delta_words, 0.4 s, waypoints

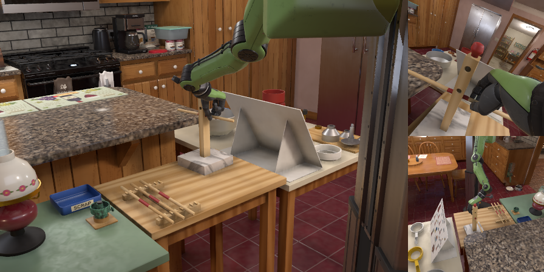R 17 400 1411, -1 96 28, 72 -19 67, 5, tips 15 37 124, 24 58 125, 7 57 125, -10 38 58. Base. Camera 602, -1 32 95, 100 3 0

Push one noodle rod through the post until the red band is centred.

R right 0 tipaway 0 open 5t500497500i500503500m500503500r500500500 B500500500
